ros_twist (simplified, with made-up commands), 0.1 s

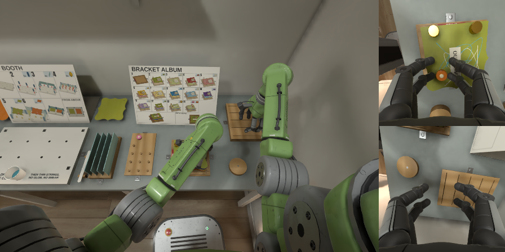R 494 -296 160, -1 9 -100, 100 9 0, 50, tips 19 -33 147, 18 33 147, -18 33 147, -18 -33 147. L 393 -49 71, 3 18 -98, 98 -18 0, 27, tips 18 21 147, 18 -22 147, -18 -22 146, -18 20 147. Base. Head -5 57. Camera 103 -8 777, 54 -5 -84, -9 -100 0

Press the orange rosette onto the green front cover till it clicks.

right_twist: {linear: {x: 0.000, y: 0.000, z: 0.000}, angular: {x: 0.00, y: 0.00, z: 0.00}}
right_gripper: {position: 0.050}
right_thumb: {thumb_x: 0.000, thumb_y: 0.000, thumb_z: 0.000}
right_index: {index_x: 0.000, index_y: 0.000, index_z: 0.000}
right_middle: {middle_x: 0.000, middle_y: 0.000, middle_z: 0.000}
right_ring: {ring_x: 0.000, ring_y: 0.000, ring_z: 0.000}
left_twist: {linear: {x: 0.000, y: 0.000, z: 0.000}, angular: {x: 0.00, y: 0.00, z: 0.00}}
left_gripper: {position: 0.024}
left_thumb: {thumb_x: 0.000, thumb_y: 0.015, thumb_z: 0.000}
left_index: {index_x: 0.000, index_y: -0.025, index_z: 0.000}
left_middle: {middle_x: 0.000, middle_y: -0.020, middle_z: 0.000}
left_ring: {ring_x: 0.000, ring_y: -0.015, ring_z: -0.008}
cmd_vel: {linear: {x: 0.000, y: 0.000}, angular: {z: 0.00}}
head: {pan: 0.00, tilt: 0.00}
